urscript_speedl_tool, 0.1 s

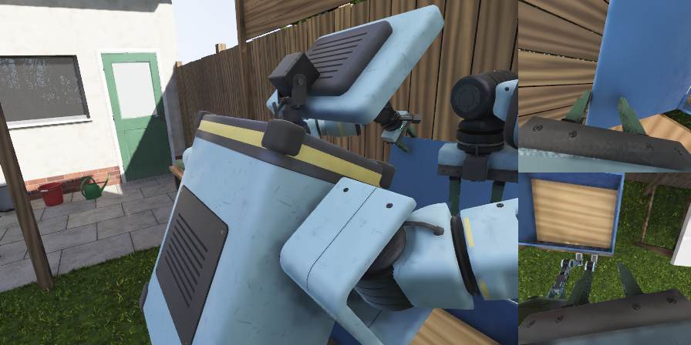R 373 243 493, 8 100 4, 75 -3 -66, 46. L 536 232 1069, 67 64 36, -56 76 -31, 50. Base. Camera 776, -2 28 96, 100 6 0

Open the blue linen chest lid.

speedl(in_tool([0.000, 0.000, 0.000, 0.00, 0.00, 0.00]), a=5) # right
rq_move(148) # right
speedl(in_tool([0.003, -0.008, 0.027, 0.12, -0.03, 0.04]), a=5) # left
rq_move(133) # left
set_base([0.000, 0.000, 0.00])
